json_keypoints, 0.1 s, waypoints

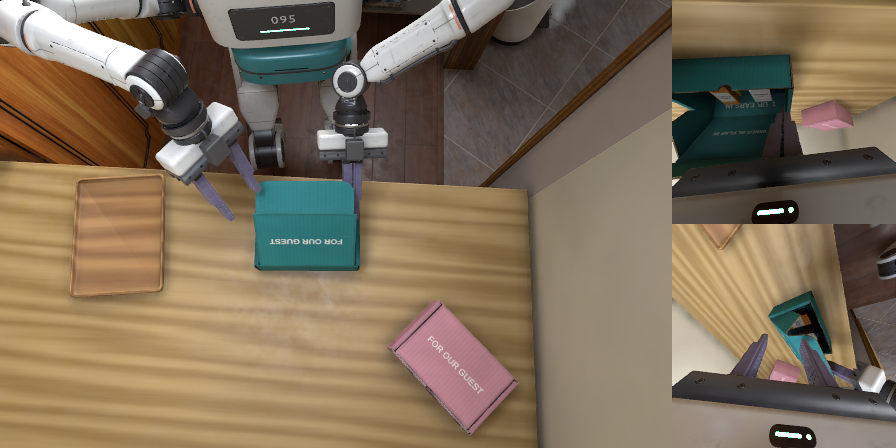R 505 -101 223, 41 22 -89, -72 67 -16, 60. L 522 103 115, 79 -5 -61, 1 100 -7, 2. Base. Camera 736 45 983, -22 3 -98, 9 100 1
{"right": {"points": [456.8, -127.5, 329.0, 534.2, -127.3, 229.0, 476.7, -73.8, 216.2]}, "left": {"points": [426.7, 109.0, 187.7, 521.8, 113.6, 113.8, 521.5, 91.7, 115.3]}, "base": [0.0, 0.0, 0.000]}

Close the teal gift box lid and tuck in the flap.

{"right": {"points": [478.4, -92.3, 335.5, 546.3, -75.4, 230.4, 475.6, -42.6, 219.4]}, "left": {"points": [427.8, 108.9, 186.9, 522.3, 112.8, 112.4, 522.0, 92.8, 113.8]}, "base": [0.1, -0.1, -0.001]}
